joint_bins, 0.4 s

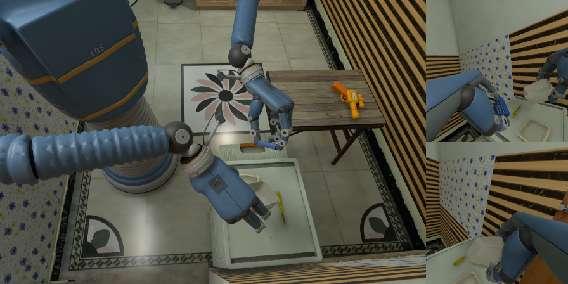R joints 102 23 67 90 42 56 -66, 884 -42 1123, 33 26 -91, 92 -29 25, 77, tips 26 21 198, 42 125 200, 11 123 199, -19 69 90. L joints 78 55 89 112 12 44 -72, 806 193 1107, 46 -43 -78, -89 -17 -42, 37, tips 38 -37 199, 41 -123 200, 8 -77 191, -18 -64 106. Torso joints 389. Camera 883 -264 1835, -27 38 -89, 76 65 5

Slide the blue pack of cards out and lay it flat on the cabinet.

112 137 139 127 113 128 175 102 129 128 129 128 128 129 128 128 128 128 128 128 166 106 94 93 192 110 52 37 128 128 128 128 128 128 128 128 128 128 128 128 128
